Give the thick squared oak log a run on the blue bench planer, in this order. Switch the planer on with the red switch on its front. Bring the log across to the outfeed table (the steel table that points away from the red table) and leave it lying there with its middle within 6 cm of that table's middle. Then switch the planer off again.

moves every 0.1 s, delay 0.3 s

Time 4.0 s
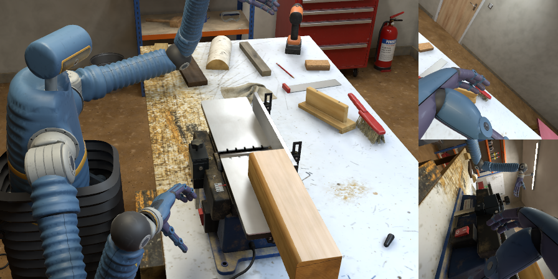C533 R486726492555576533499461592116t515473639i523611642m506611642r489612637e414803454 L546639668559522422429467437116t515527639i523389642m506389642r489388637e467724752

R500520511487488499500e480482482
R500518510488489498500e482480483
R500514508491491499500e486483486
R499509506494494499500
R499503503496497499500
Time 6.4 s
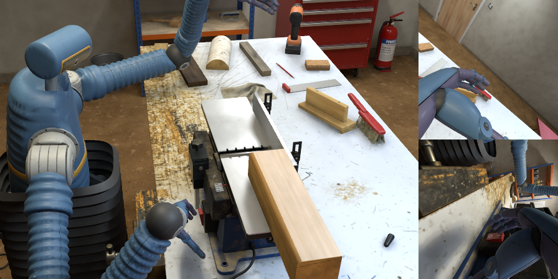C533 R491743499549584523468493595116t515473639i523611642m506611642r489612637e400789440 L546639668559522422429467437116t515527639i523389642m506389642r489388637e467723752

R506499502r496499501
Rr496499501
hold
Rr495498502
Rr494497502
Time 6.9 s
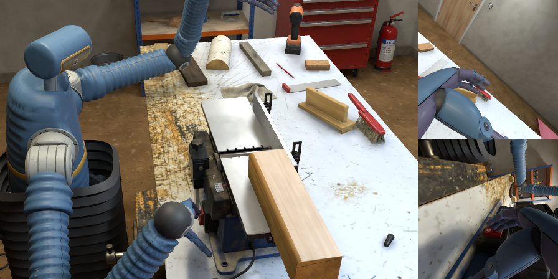C533 R495743500549584524467493594116t515473639i523611642m507611642r494613636e403786439 L546639668559522422429467437116t515527639i523389642m506389642r489388637e467724752

hold
R502500502r493497502
hold
Rr492496502
hold
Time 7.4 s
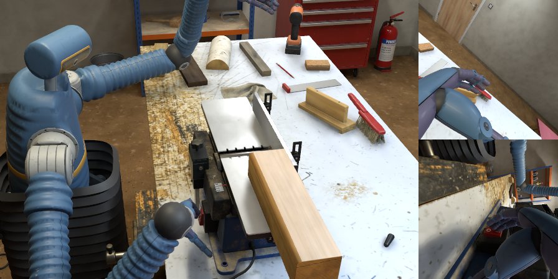C533 R495743500549584525466492594116t515473639i523611642m507611642r494613637e403786439 L546639669559522422429467437116t515527639i523389642m506389642r489388637e467724752

Rr491496502
Rr491496502
Rr490496502
hold
Rr489495502
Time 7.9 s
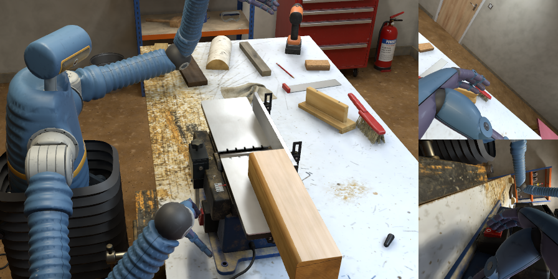C533 R495743500549584525466492594116t515473639i523611642m506611642r493613637e403786439 L546639668559522422429467437116t515527639i523389642m506389642r489388637e467724752

Rr489495502
Rr488495502
Rr488495502
Rr487495502
hold
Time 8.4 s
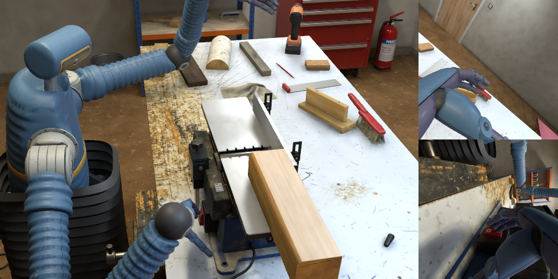C533 R495743500549584525465493593116t515473639i523611642m506611642r492612637e403786439 L546639668559522422429467437116t515527639i523389642m506389642r489388637e467724752

Rr487494502
Rr487494502
Rr486494502
hold
hold
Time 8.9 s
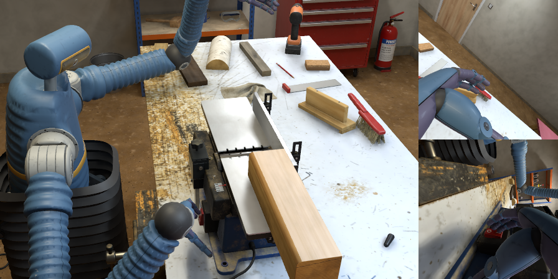C533 R495743500549584525464493593116t515473639i523611642m506611642r491612637e403786439 L546639668559522422429467437116t515527639i523389642m506389642r489388637e467724752

Rr486494502
hold
hold
hold
Rr486494502
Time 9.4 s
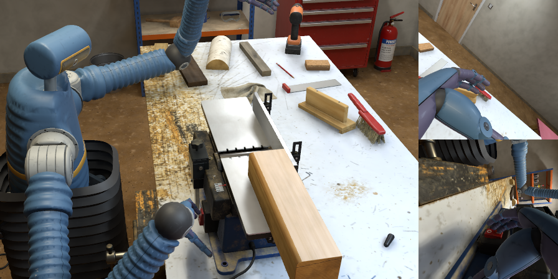C533 R495743500549584525464493593116t515473639i523611642m506611642r490612637e403786439 L546639668559522422429467437116t515527639i523389642m506389642r489388637e467724752

hold
hold
hold
Rr485494502
hold
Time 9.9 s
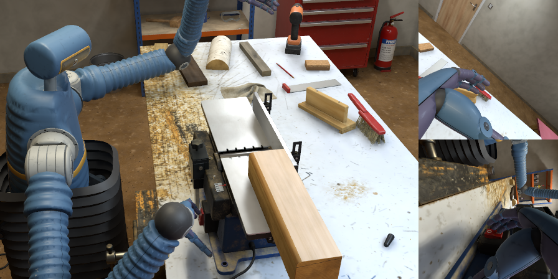C533 R495743500549584525464493593116t515473639i523611642m506611642r490612637e403786439 L546639668559522422429467437116t515527639i523389642m506389642r489388637e467724752

hold
hold
hold
Rr485494501
hold
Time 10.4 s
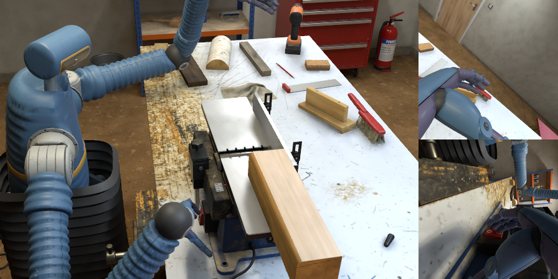C533 R495743500549584525463493593116t515473639i523611642m506611642r490612638e403786439 L546639668559522422429467437116t515527639i523389642m506389642r489388637e467724752

hold
hold
hold
hold
hold
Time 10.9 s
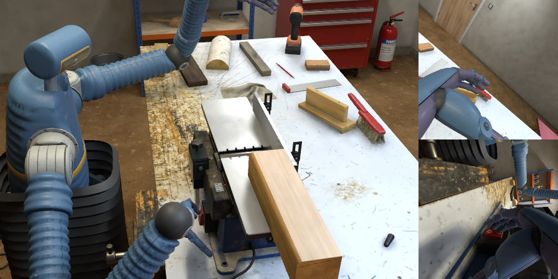C533 R495743500549584525463493593116t515473639i523611642m506611642r490612637e403786439 L546639668559522422429467437116t515527639i523389642m506389642r489388637e467724752

Rr485494502
hold
hold
hold
hold
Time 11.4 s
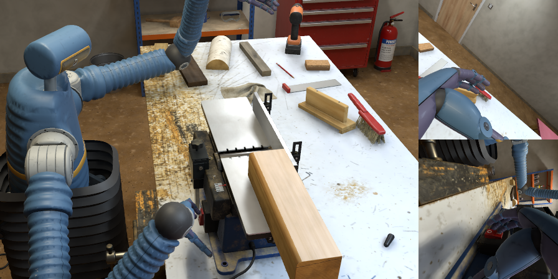C533 R495743500549584525463493593116t515473639i523611642m506611642r490612637e403786439 L546639668559522422429467437116t515527639i523389642m506389642r489388637e467724752

hold
hold
hold
hold
hold
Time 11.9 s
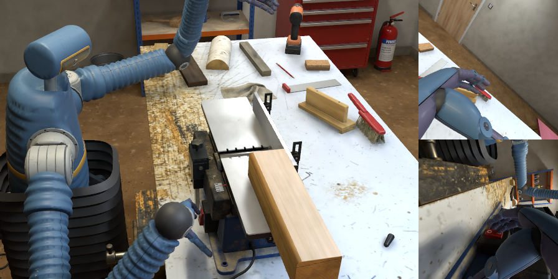C533 R495743500549584525463493593116t515473639i523611642m506611642r490612637e403786439 L546639668559522422429467437116t515527639i523389642m506389642r489388637e467724752

hold
hold
hold
hold
hold
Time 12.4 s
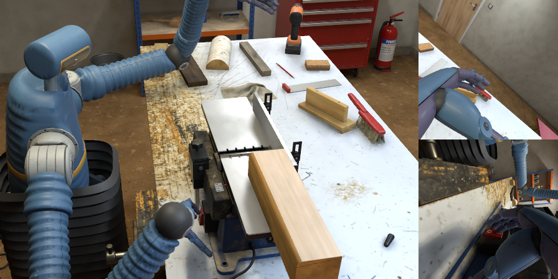C533 R495743500549584525463493593116t515473639i523611642m506611642r490612637e403786439 L546639668559522422429467437116t515527639i523389642m506389642r489388637e467724752

hold
hold
hold
hold
hold
